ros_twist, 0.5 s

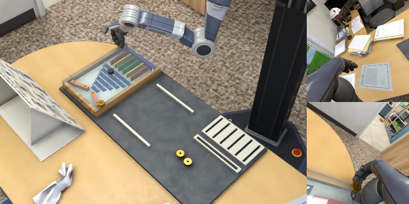R 230 -603 71, 1 0 -100, -43 -90 0, 19, tips 14 30 124, 24 63 125, 7 65 126, -10 42 56, -22 41 51. L 371 334 413, 0 0 -100, -100 0 0, 96, tips 15 12 123, 21 -106 124, 4 -106 125, -13 -107 122, -28 -104 102. Base. Camera 1179 298 1189, -52 -40 -76, -58 82 -4

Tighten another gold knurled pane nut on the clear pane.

right_twist: {linear: {x: -0.001, y: -0.001, z: 0.000}, angular: {x: 0.00, y: 0.00, z: -0.85}}
right_gripper: {position: 0.023}
right_thumb: {thumb_x: -0.003, thumb_y: -0.037, thumb_z: 0.010}
right_index: {index_x: 0.003, index_y: 0.017, index_z: 0.004}
right_middle: {middle_x: 0.001, middle_y: 0.025, middle_z: 0.007}
right_ring: {ring_x: 0.000, ring_y: 0.000, ring_z: 0.000}
right_little: {little_x: 0.000, little_y: 0.000, little_z: 0.000}
left_twist: {linear: {x: 0.000, y: -0.001, z: 0.000}, angular: {x: 0.00, y: 0.00, z: 0.00}}
left_gripper: {position: 0.096}
left_thumb: {thumb_x: 0.000, thumb_y: 0.000, thumb_z: 0.000}
left_index: {index_x: 0.000, index_y: 0.000, index_z: 0.000}
left_middle: {middle_x: 0.000, middle_y: 0.000, middle_z: 0.000}
left_ring: {ring_x: 0.000, ring_y: 0.000, ring_z: 0.000}
left_little: {little_x: 0.000, little_y: 0.000, little_z: 0.000}
cmd_vel: {linear: {x: 0.000, y: 0.000}, angular: {z: 0.000}}
